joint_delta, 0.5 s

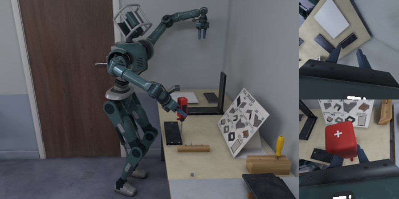R joints 114 67 -137 53 -20 61 99, 559 -526 249, 54 49 -69, 67 -74 0, 42. L joints -29 145 23 53 -42 104 145, 476 440 505, -1 0 -100, 49 87 0, 50. Torso joints 399. Base. Camera 855 -1787 829, -33 87 -36, 94 35 -1

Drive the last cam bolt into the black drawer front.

R344437658439470472517490 L501499500501500500500500 B500500500
